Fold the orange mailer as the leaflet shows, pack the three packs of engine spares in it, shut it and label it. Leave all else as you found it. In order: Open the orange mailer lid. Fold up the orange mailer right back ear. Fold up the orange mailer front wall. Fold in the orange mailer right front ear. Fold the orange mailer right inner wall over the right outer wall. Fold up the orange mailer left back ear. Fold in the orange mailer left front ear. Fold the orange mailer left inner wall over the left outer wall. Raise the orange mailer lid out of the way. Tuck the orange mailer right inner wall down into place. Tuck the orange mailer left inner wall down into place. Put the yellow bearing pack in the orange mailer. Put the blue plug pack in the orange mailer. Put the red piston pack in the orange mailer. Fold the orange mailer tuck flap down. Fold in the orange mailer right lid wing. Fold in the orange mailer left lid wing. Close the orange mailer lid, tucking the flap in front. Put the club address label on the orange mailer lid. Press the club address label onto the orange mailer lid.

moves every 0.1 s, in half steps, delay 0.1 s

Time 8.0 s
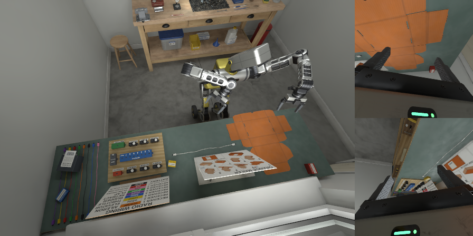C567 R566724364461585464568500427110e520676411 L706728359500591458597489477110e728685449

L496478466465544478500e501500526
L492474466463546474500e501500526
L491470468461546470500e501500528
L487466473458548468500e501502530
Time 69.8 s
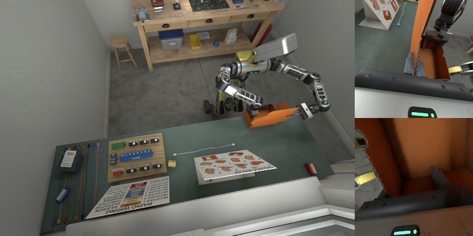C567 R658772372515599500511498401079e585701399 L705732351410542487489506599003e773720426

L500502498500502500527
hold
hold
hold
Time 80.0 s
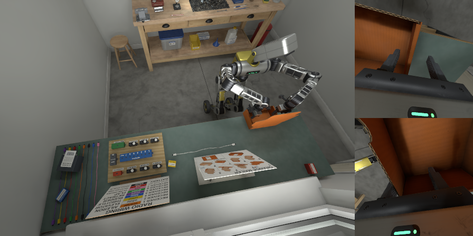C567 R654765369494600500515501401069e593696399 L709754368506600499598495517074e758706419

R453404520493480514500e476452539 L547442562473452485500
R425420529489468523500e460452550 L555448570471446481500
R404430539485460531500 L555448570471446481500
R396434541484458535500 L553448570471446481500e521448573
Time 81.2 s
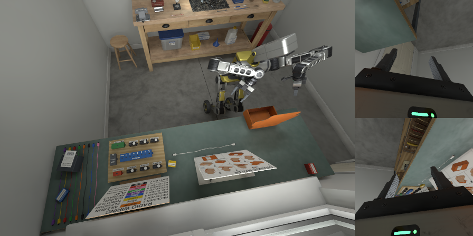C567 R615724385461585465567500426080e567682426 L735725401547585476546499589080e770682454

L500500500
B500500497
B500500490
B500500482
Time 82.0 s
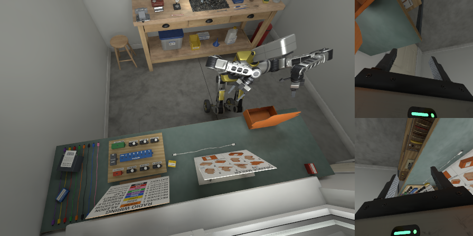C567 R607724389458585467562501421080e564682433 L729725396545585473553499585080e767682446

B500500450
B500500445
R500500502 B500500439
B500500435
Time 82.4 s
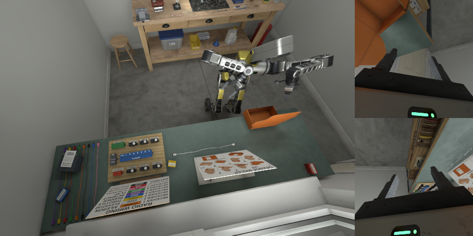C567 R594724398453585474549500413080e557682449 L715725387541585466565499576080e760682430

B500500430
B500500427
L498500500 B500500424
R498500500 B500500421
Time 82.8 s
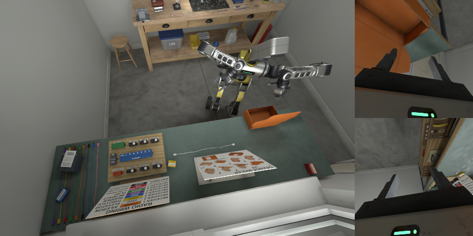C567 R578724415449585484530500405080e553682472 L694725378533585459579499561080e747682411

B500500419
B500500417
B500500417
B500500417
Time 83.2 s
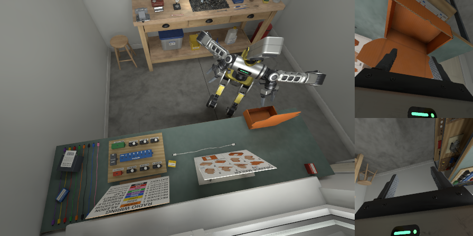C567 R564724438447585497506500400080e553682499 L667725373522585452592499539080e727682392

B500500417
B500500418
B500500420
B500500423
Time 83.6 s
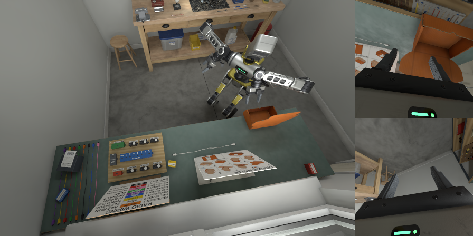C567 R556724464448585511480500402080e561682526 L640725376509585448599499515080e702682379

B500500425
B500500428
B500500433
B500500438
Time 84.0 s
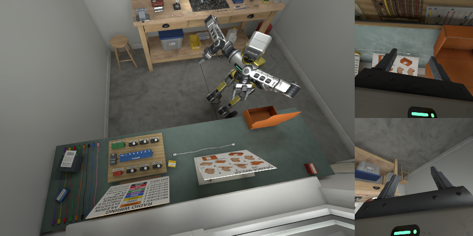C567 R555724489452585523458500409080e574682548 L616725384497585447600499492080e678682373

B500500442
L502500500 B500500447
B500500453
R500500498 B500500459
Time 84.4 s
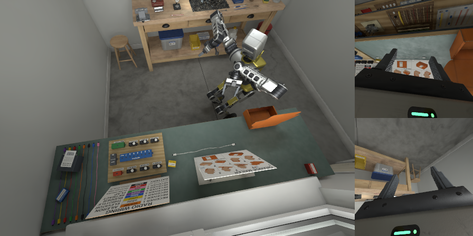C567 R558724508457585531443500418080e588682563 L599725394487585449597499474080e658682372

B500500466
L500500498 B500500473
B500500480
B500500486
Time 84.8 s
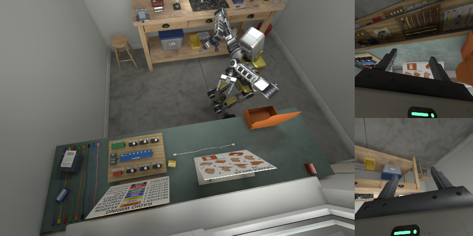C567 R561724519460585535434500425080e597682570 L590725401482585450593499464080e646682373

R500500498
L502500500 B502500499
B508500500
B516500500
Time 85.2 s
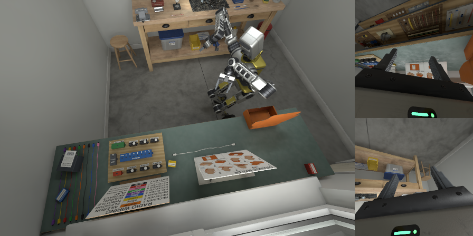C567 R562724521461585537432500427080e599682572 L588724403480585451592499461080e643682373

B524500500
B531500499
B538500499
B544500499
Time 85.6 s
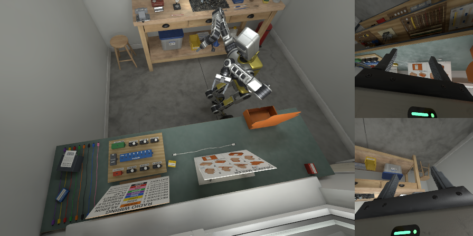C567 R553724519461584537432500427080e589682570 L579724401480585451592499461080e634682371

B550500499
B555500499
B559500500
B563500499
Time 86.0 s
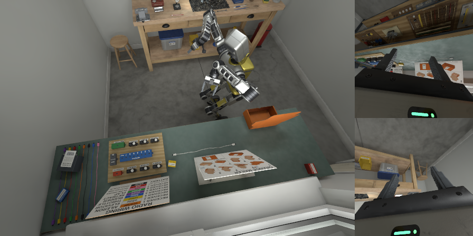C567 R532724515461585537432500427080e569682565 L558724396480585451592499461080e613682366

B566500499
B569500499
B570500499
B570500499
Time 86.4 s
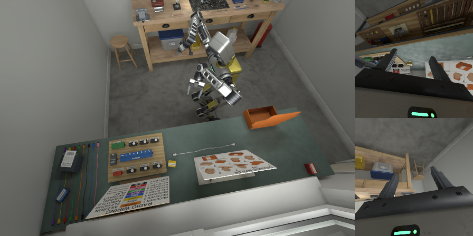C567 R503724509461585537432500427080e541682559 L529724390480585451592499461080e584682360

B570500499
B570500499
B568500499
B565500499
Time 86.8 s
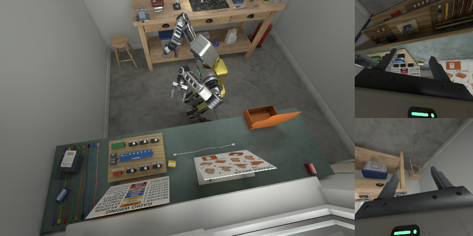C567 R473724503461585537431500427080e510682553 L498725384480585451592499461080e553682354

B562500499
L500500500 B558500500
B553500500
R502500500 B547500499
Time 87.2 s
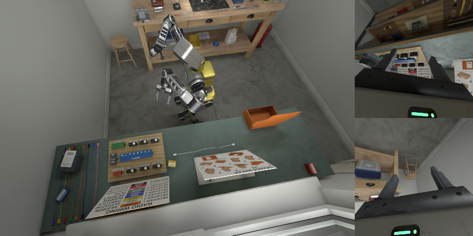C567 R446724497462585537431501427080e484682547 L471725378480585451592499460080e526682348

B541500499
B535500499
B528500500
B521500500
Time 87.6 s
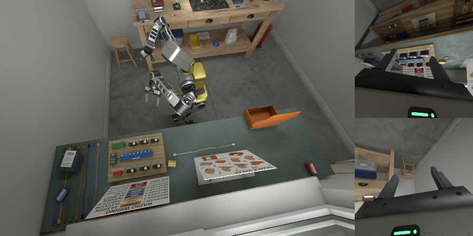C567 R428725494462585537431501428080e466682544 L452725375480585451592499460080e508682344

B514500500
hold
hold
hold
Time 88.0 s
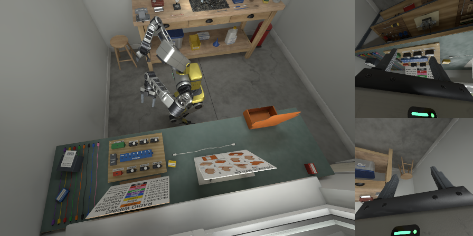C567 R421725492462585537431501428080e459682542 L446725373480585451592499460080e501682343

hold
hold
hold
hold
B500500503
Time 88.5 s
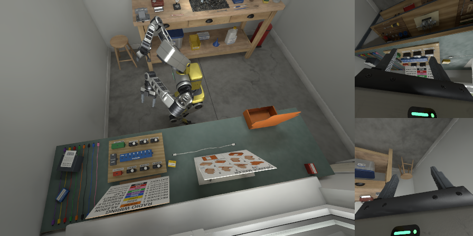C567 R422724492462585537431501427080e459682542 L446725374480585451592499460080e501682343

B500500508
B500500515
B500500522
B500500529
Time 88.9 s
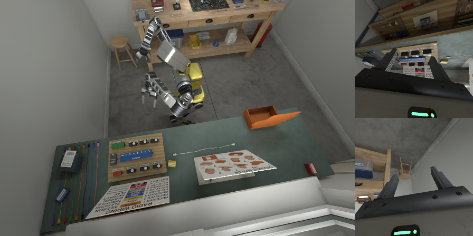C567 R421724489460585536434500425080e457682541 L449725371481585451593499463080e504682342

R500500498 B500500536
B500500542
L502500498 B500500547
B500500553
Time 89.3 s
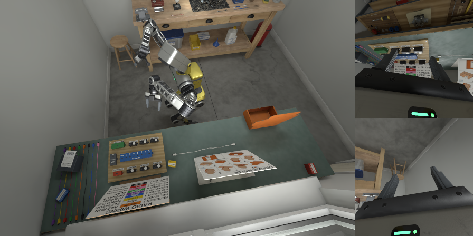C567 R417724477457585531443501418080e448681533 L459725363487585449597499474080e516682341

B500500558
B500500563
B500500568
R500500498 B500500572
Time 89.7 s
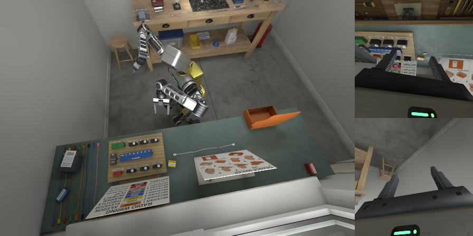C567 R414724458452585523458501409080e435681519 L476725353497585447600499492080e535682342

B500500575
B500500577
B500500580
B500500582
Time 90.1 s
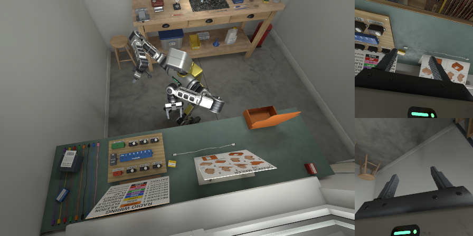C567 R416725432448585511481501402080e422681497 L500725345509585448599499515080e560682347

L502500500 B500500583
B500500583
B500500583
B500500583
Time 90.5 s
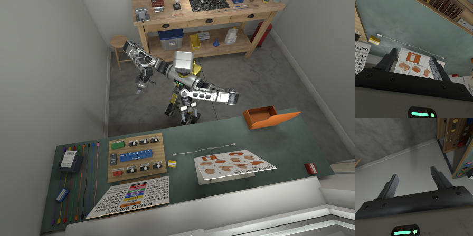C567 R424724406447585497506501400080e414681471 L528725343522585452592499540080e585682360

B500500582
B500500580
B500500578
B500500575
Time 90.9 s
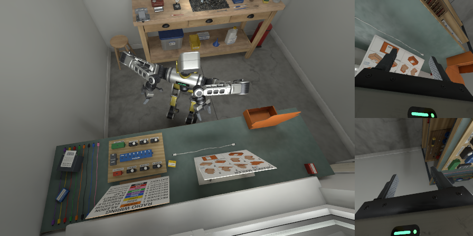C567 R438724383449585484531501405080e412681443 L555725348533585459579499561080e606682379

B500500571
L498500500 B500500567
B500500563
B500500559
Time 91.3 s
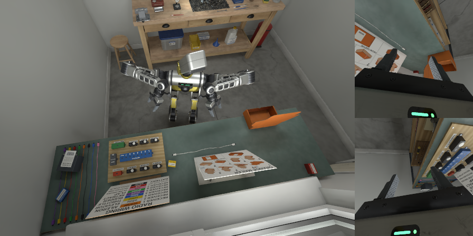C567 R455724367454585474550501414080e417681419 L576725357541585467564499577080e620682399

B500500554
B500500548
R498500500 B500500542
B500500536
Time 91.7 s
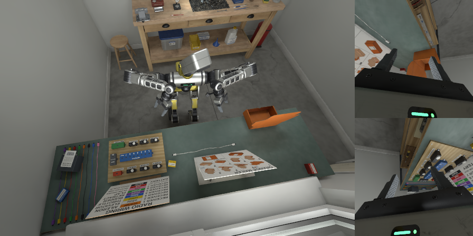C567 R469724357458585467563501423080e424681402 L590725367546585474551499586080e627682416

B500500529
B500500522
R498500502 L498500498 B500500516
B500500509
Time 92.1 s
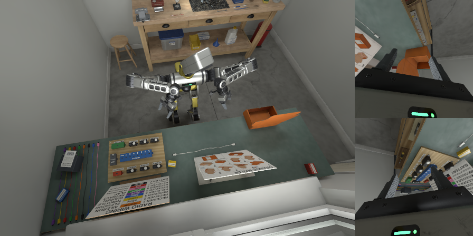C567 R477724353461585463570501428080e428681393 L597725373548585477544499590080e630682426

B502500503
B507500500
B512500500
B510500500
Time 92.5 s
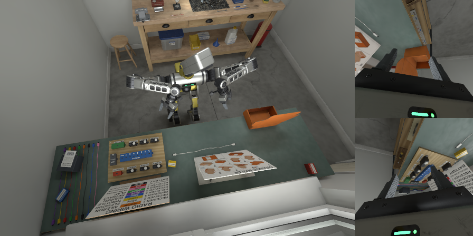C567 R478724351462584463570500429080e429682391 L598725372548585478543499590080e630682426

hold
hold
hold
hold
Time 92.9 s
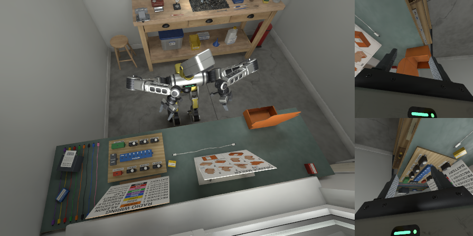C567 R478724349462585463570500429080e430682388 L598725370548585478543499590080e630682424

hold
hold
R510506449500484500494
R519512399500468500500
R522518379500464500500e512524461
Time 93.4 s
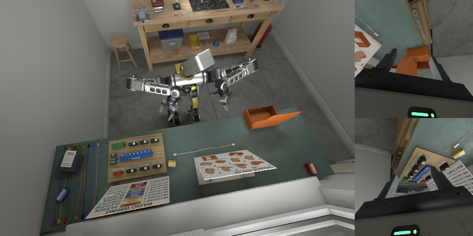C567 R479725345464584461574500432080e430683387 L598724370548585478543499590080e630682424

R523518381500464500500e516522463
R525524385500462498500e516526461
R525534385498462498500e516530461
R521544389498468500493
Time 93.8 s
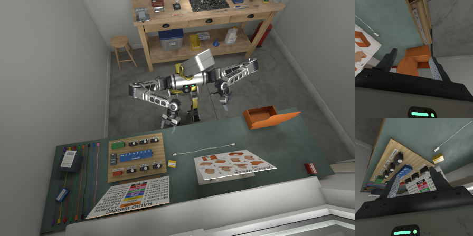C567 R484729320476585454589501455074e433688378 L598725370548585478543499590080e630682424

R521552393498476500500
R521560397498478498500
R520566403498478498500
R520570405498480500500
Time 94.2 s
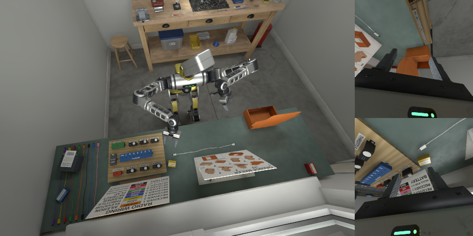C567 R489740296486585449596500473067e439696368 L598725370548585478543499590080e630682424

R518566411500482500500
R511540445500488500500
R505512482
R502498498
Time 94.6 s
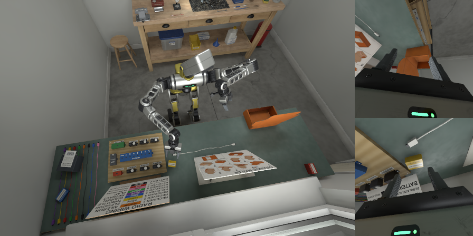C567 R492753279492585449599501485067e447705360 L598725370548585478543499590080e630682424

hold
R500506496
R497528484
R497552470500498500500
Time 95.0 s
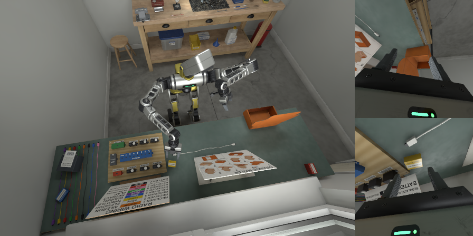C567 R492753279492585448599500486067e447705360 L598725370548585478543499590080e630682424

R496564462
R494560464498498500500e519526485
R495546472e516520489
R497532480500500500497
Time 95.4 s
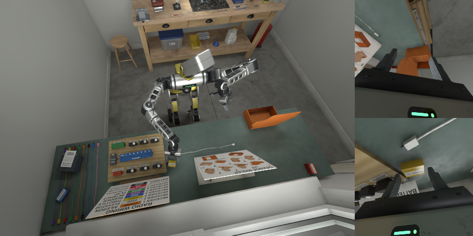C567 R491766272493585448599500487067e451711357 L598725370548585478543499590080e630682424

R499518488
R502504496500500498497
hold
R498500502500500500497
